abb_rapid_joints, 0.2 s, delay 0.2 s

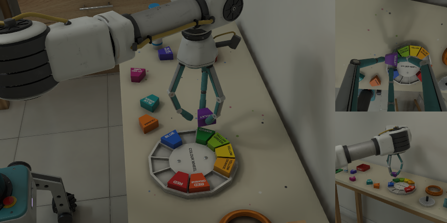R joints 116 48 -111 75 -81 86 -36, 656 -305 850, 0 -6 -100, -48 -87 5, 37, tips 0 -27 199, 23 14 199, -18 11 198. Torso joints 219. Camera 459 -1030 1513, 13 75 -65, 97 -22 -6
MoveAbsJ [116.3,47.7,-110.7,75.5,-80.6,85.9,-35.7], vmax, fine, tool0;
g_MoveTo 37.3;
Set_thumb [0.0,-27.0,199.4];
Set_index [22.6,14.5,199.2];
Set_middle [-18.4,10.7,198.4];
Set_torso [218.6];

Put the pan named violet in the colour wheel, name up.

MoveAbsJ [119.6,54.3,-114.5,82.6,-78.4,90.9,23.3], vmax, fine, tool0;
g_MoveTo 22.9;
Set_thumb [0.0,-23.9,198.5];
Set_index [19.3,9.1,198.0];
Set_middle [-18.3,10.7,198.4];
